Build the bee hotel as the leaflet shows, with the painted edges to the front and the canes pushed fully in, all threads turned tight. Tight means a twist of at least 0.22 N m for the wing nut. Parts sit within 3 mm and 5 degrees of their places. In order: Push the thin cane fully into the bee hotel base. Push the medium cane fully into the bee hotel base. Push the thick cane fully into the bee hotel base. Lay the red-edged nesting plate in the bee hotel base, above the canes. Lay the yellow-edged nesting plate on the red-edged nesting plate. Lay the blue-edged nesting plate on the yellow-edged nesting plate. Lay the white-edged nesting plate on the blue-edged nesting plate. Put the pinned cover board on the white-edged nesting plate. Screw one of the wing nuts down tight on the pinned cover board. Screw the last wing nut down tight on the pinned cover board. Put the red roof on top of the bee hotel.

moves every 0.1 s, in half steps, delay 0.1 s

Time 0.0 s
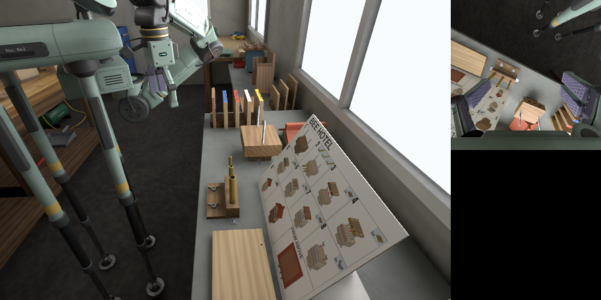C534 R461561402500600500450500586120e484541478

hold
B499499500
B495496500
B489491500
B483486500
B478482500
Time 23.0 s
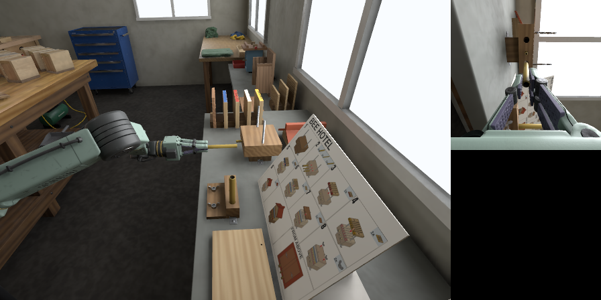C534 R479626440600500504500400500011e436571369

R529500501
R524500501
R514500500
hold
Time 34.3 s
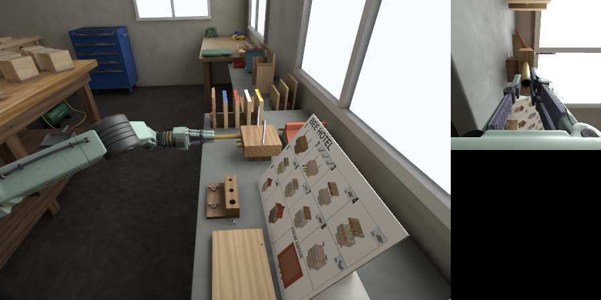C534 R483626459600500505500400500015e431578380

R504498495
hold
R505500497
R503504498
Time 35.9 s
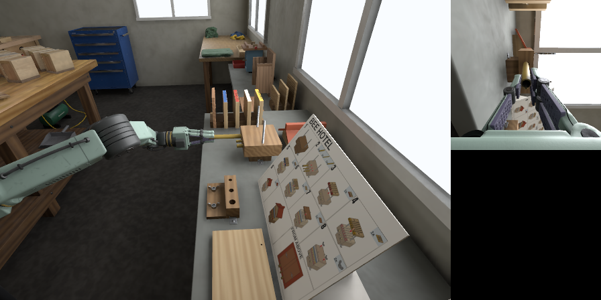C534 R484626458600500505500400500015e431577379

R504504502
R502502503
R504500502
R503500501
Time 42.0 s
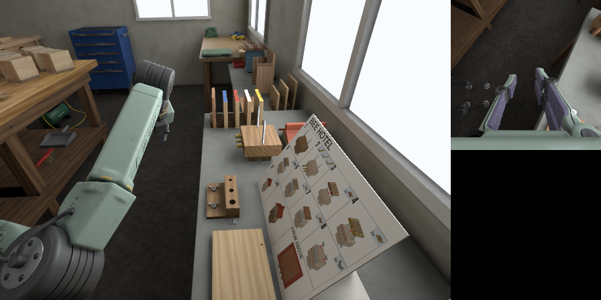C534 R446591405471582550586500551035e442579296

B506512495
B507515494
B509517493
B511520492
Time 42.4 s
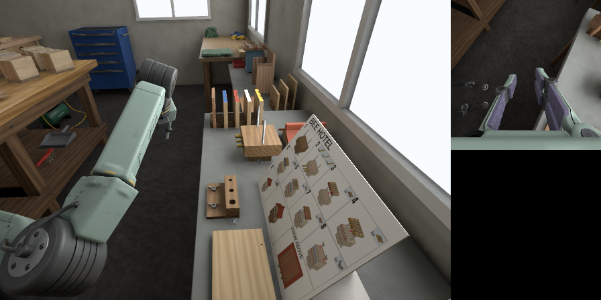C534 R448591408471582550587500550035e442579299

B511522491
B512525489
B514527488
B515529487
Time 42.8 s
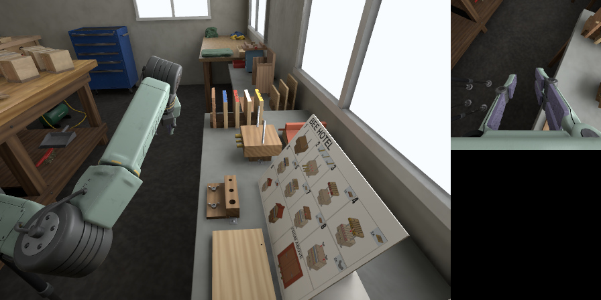C534 R450591415473582551588500548035e441579306

B517532486
B517533486
B519536485
B519537484
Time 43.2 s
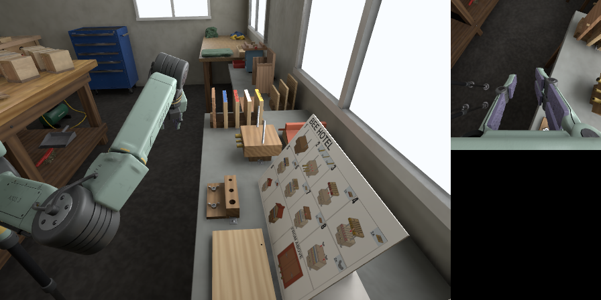C534 R454591425475582552590500544035e440579315

B521540483
B521541483
B522542482
B523544481
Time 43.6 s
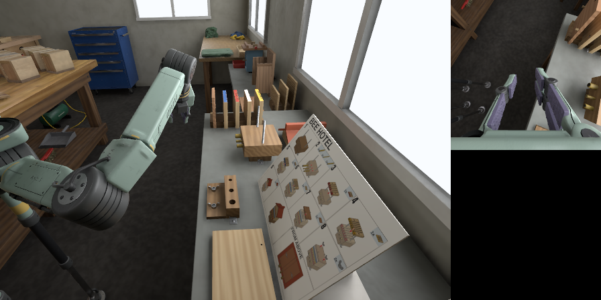C534 R459591436478582553592500539035e440579327

B523545481
B524545481
B524546480
B524546480
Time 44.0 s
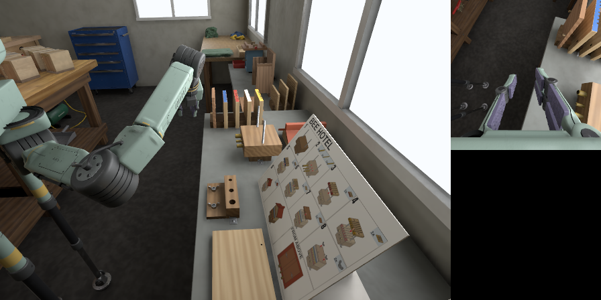C534 R466591449481582554594500534035e441579341

B524547480
B524546480
B525547479
B525546480
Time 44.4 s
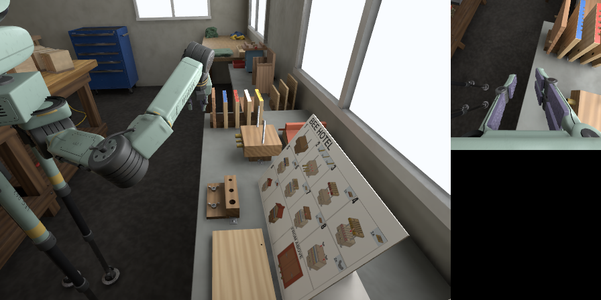C534 R474591462484582555596500528035e442579355

B525546480
B524546480
B523545481
B523544482
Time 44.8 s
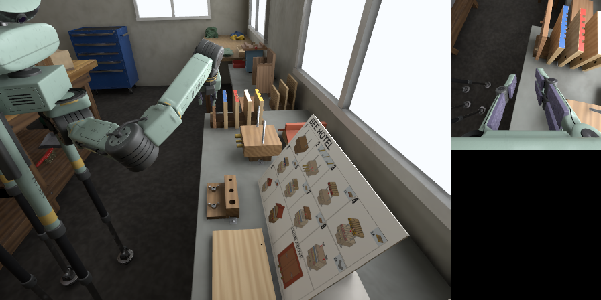C534 R482591474487582556597500523035e444579369

B523544481
B521542482
B520540483
B520538484
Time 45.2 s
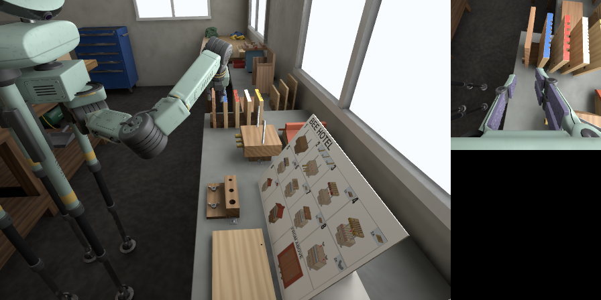C534 R490591485490582557598500518035e447579383

B520537484
B519535485
B517533486
B516531486
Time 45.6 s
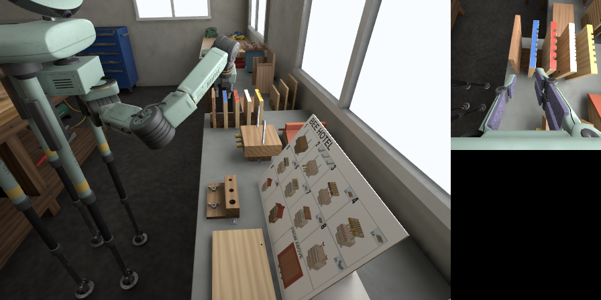C534 R498591493493582557599500513035e450579394

B515529488
B514527489
B512524490
B511522490
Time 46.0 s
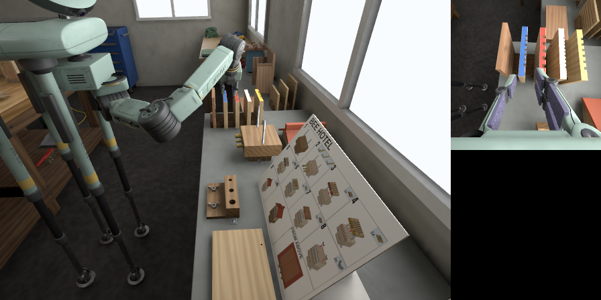C534 R504591500495582557600500510035e453579403

B509519492
B509517493
B507514494
B506511495
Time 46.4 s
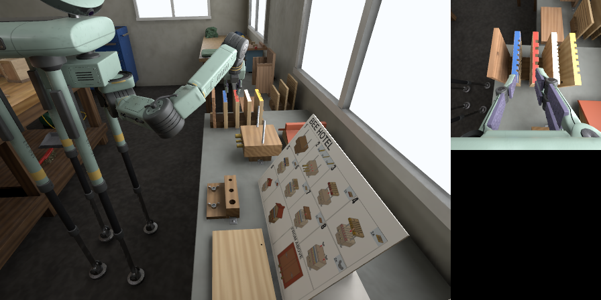C534 R508591504496582557600500507035e455579409

B504508496
B503505498
B501503499
hold
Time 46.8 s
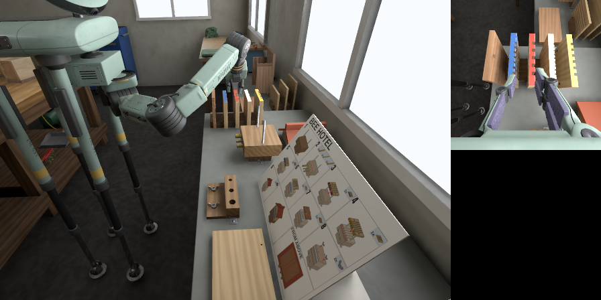C534 R510591506497582557600500506035e456579411

hold
hold
hold
R509520499500500500496
R516540499500502500500
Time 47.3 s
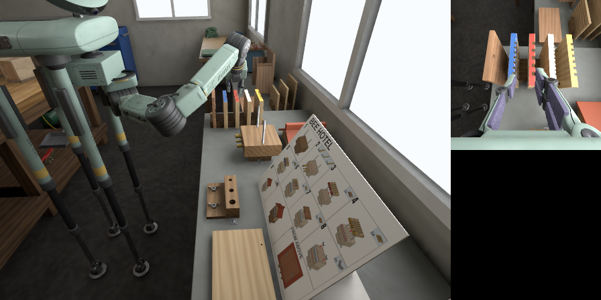C534 R510591506497582558600500506035e456579411

R520556502
R518560505498502501500
R511560514
R503554519
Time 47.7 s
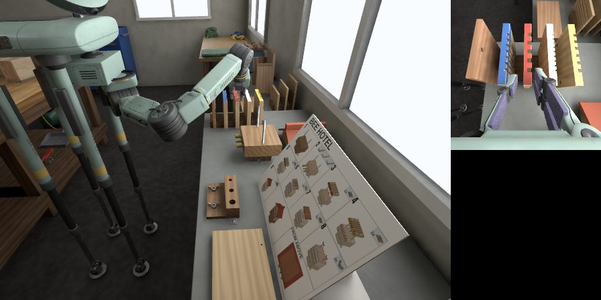C534 R514601506497582557600500505031e457585411

R500540519
R500528514
R500516507
R499506503
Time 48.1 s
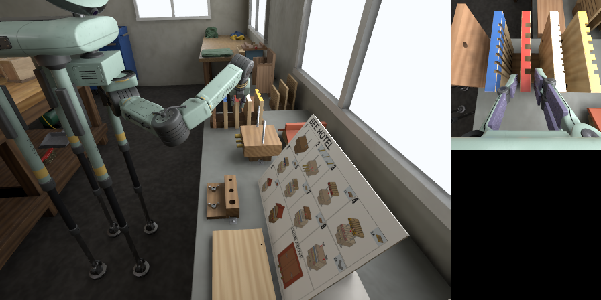C534 R514610510497582557600500505031e458589412

hold
R500498500500500500468
hold
hold
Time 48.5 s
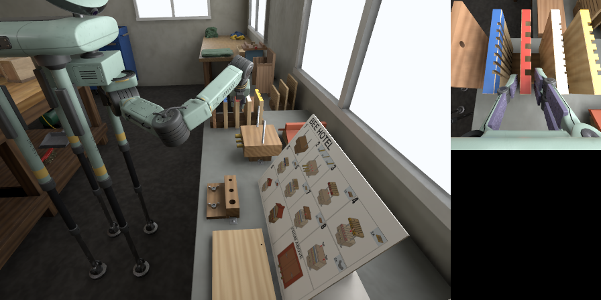C534 R514611511497582557600500505031e458589412

hold
hold
hold
hold
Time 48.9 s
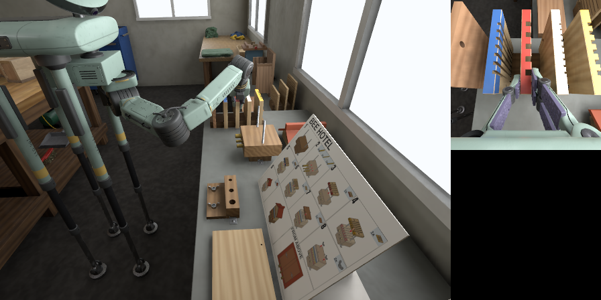C534 R514611511497582557600500505018e458589412

hold
hold
hold
R500478500
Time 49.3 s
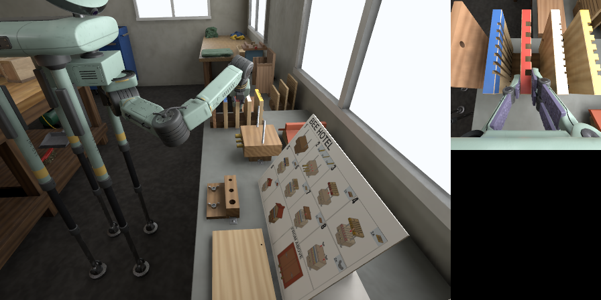C534 R514611511497582557600500505017e458589412

R499452498502500499500
R490420492502500489500
R484400482502500477500
R473386472501500464500
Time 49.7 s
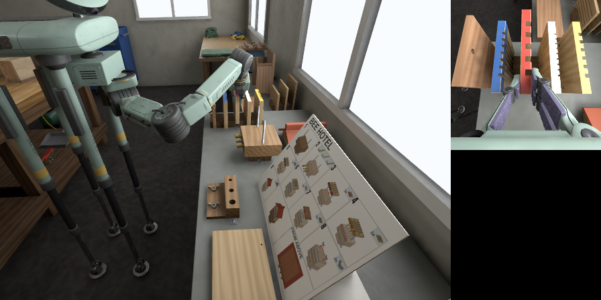C534 R513602510499582557600498505017e458585412

R467386466503500456500
R470398460503500453500
R476416451502500454500
R483440440502498454500
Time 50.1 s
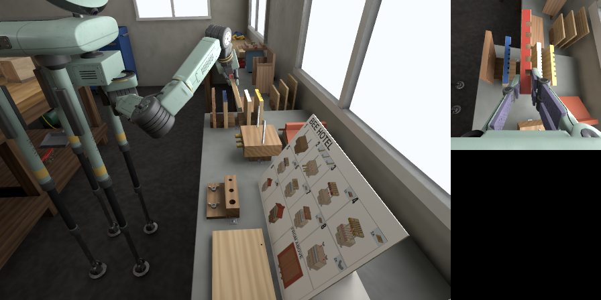C534 R507579503524578558595468504017e446577405

R490462428503498453500
R498478418503500453500
R502492413502500454500
R509504409501500452500
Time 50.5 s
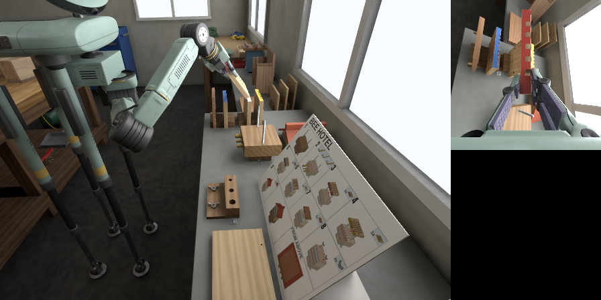C534 R505570488548564559578438504017e432586395

R513514409502500454500
R517524404503500453500
R521530402503500453500
R527538400501500452500
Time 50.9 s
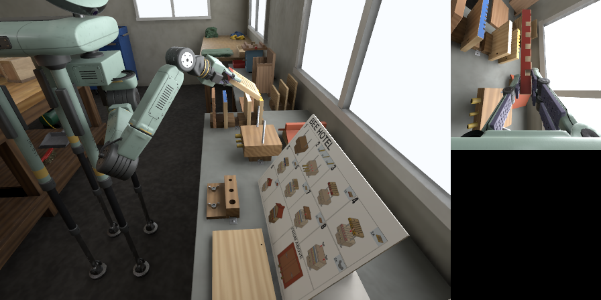C534 R508572469567543560552415502017e417610392

R532544401501500452500
R535548402502500454500
R536546411500500460500
R531540426500502467500
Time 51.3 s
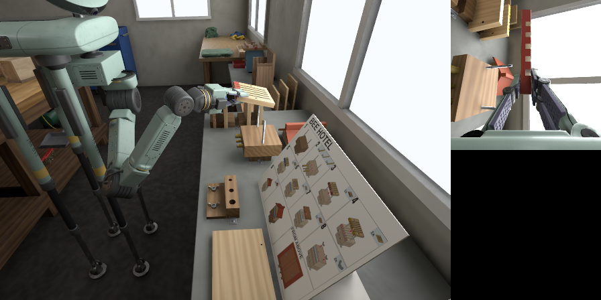C534 R515581448577517561521402501017e409640402

R525534446500502474500
R516528469499500484500
R509526485500500493500
R502514496501500497500
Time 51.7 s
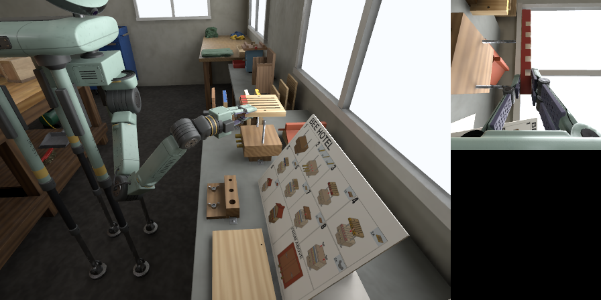C534 R520589436579501561501400500017e409652412

hold
hold
hold
R501502502
R500504504
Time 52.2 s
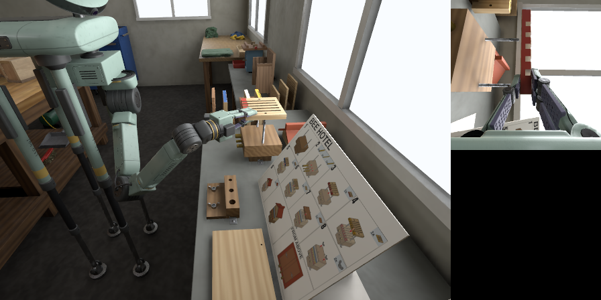C534 R521591435579500561500400500017e409653413

R500510504
R501516502502500499500
R500518500
R500516500
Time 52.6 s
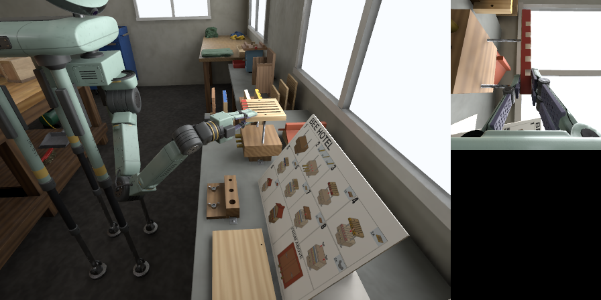C534 R521593436579500561500400500017e408655414

R500510500
R500504500
hold
hold
